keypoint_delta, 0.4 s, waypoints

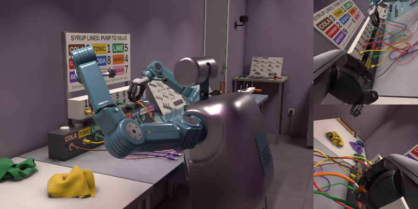R -112 303 1789, -27 94 -23, -60 -35 -72, 10, tips 15 34 124, 24 60 125, 6 59 125. L -225 232 1255, 0 98 19, 16 19 -97, 24, tips 15 -27 124, 24 -66 125, 6 -67 125. Base. Camera 520, 0 18 98, 100 0 0

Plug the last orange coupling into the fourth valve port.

R428509488495491470513496482t503526489i498488495m499487494 L500500500501500496500499505t500500500i500500500m500500500 B500500500
